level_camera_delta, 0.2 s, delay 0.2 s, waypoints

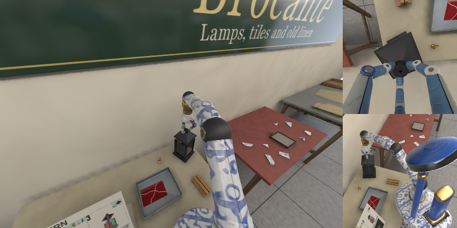R 104 558 586, 1 100 -1, -99 1 14, 27, tips 0 -20 146, 20 12 146, -18 11 146. Base. Camera 826, 0 58 81, 100 0 0

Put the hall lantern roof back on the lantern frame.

R500518499500500500486t500516493i481488490m518488489 B500500500
